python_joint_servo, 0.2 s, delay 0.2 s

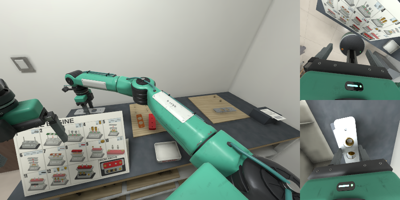R joints 97 0 -95 44 98 -92 -22, 754 14 160, 0 0 -100, 91 -41 0, 52. L joints 117 39 -83 120 -60 99 -95, 411 125 317, 0 0 -100, 0 -100 0, 110. Torso joints 548. Base. Head -32 33. Camera 132 -46 559, 71 -45 -55, -53 -85 0
right.servo_j([1.695, -0.003, -1.653, 0.763, 1.712, -1.598, -0.384])
right.gripper.move(0.052)
left.servo_j([2.043, 0.674, -1.449, 2.095, -1.040, 1.732, -1.654])
left.gripper.move(0.110)
torso.move(0.548)
base.move(0.000, 0.000, 0.000)
head.move(-0.560, 0.576)

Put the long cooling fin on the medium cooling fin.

right.servo_j([1.687, 0.056, -1.649, 0.855, 1.703, -1.584, -0.350])
right.gripper.move(0.042)
